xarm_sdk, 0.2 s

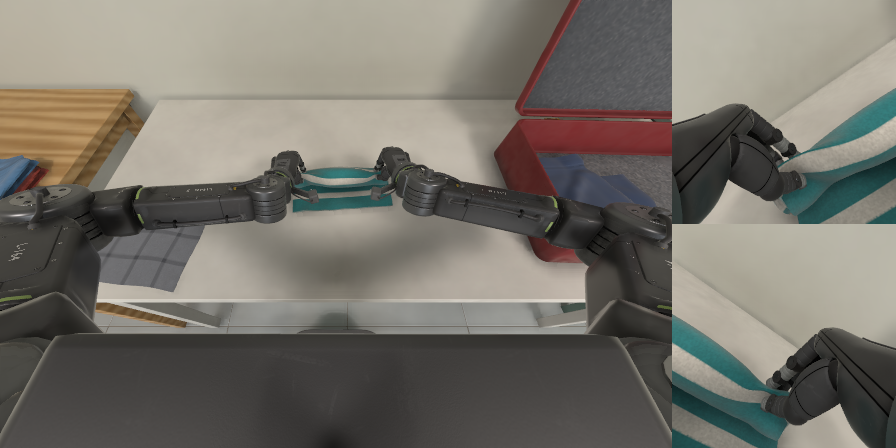R 550 -111 823, 44 20 -88, 89 4 45, 6, tips 15 19 105, 20 36 103, 5 40 107, -11 39 102, -24 40 91. L 540 93 822, 46 -14 -88, -89 -4 -45, 7, tips 14 -19 105, 21 -39 104, 2 -40 106, -11 -39 102, -23 -40 92. Base. Head 0 60. Camera 120 0 1285, 50 0 -87, 0 -100 0
right.set_servo_cartesian([550.4, -111.1, 823.5, 152.7, -9.1, 97.5])
right.set_gripper_position(62)
right.move_thumb(14.9, 19.5, 104.6)
right.move_index(20.2, 36.4, 103.5)
right.move_middle(5.4, 39.6, 106.6)
right.move_ring(-10.5, 39.0, 102.4)
right.move_little(-23.6, 39.7, 91.3)
left.set_servo_cartesian([540.1, 93.0, 822.4, -152.7, -8.5, -91.6])
left.set_gripper_position(79)
left.move_thumb(13.6, -19.1, 104.8)
left.move_index(21.5, -38.8, 104.4)
left.move_middle(1.9, -39.5, 106.3)
left.move_ring(-10.8, -38.9, 102.4)
left.move_little(-23.5, -39.8, 91.8)
base.move(0.0, 0.0, 0.0)
head.move(0.1, 60.1)

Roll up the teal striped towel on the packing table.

right.set_servo_cartesian([534.0, -111.7, 813.0, 144.2, -8.4, 98.8])
right.set_gripper_position(0)
right.move_thumb(14.5, 40.1, 99.1)
right.move_index(15.9, 29.5, 100.6)
right.move_middle(4.3, 33.3, 103.2)
right.move_ring(-10.4, 39.2, 102.1)
right.move_little(-23.6, 39.5, 91.2)
left.set_servo_cartesian([523.5, 91.8, 812.9, -144.4, -8.1, -92.8])
left.set_gripper_position(0)
left.move_thumb(14.6, -42.6, 97.9)
left.move_index(16.3, -29.8, 99.7)
left.move_middle(4.1, -32.9, 102.6)
left.move_ring(-10.6, -38.4, 102.2)
left.move_little(-23.3, -40.6, 91.8)
head.move(0.0, 60.0)
